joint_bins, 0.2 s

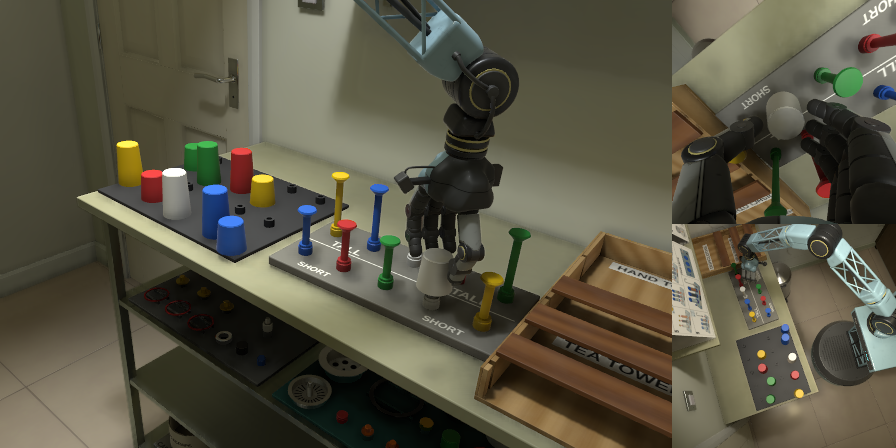R joints 49 55 12 73 -8 53 -99, 681 -536 113, 4 5 -100, 48 88 7, 58, tips 0 -41 176, 30 38 178, 0 40 179, -30 37 178. Torso joints 609. Camera -3 -940 540, 65 61 -44, 70 -71 6

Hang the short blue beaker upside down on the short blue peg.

128 128 128 128 128 128 128 98 128 128 128 128 128 128 128 128 128 128 128 128 128
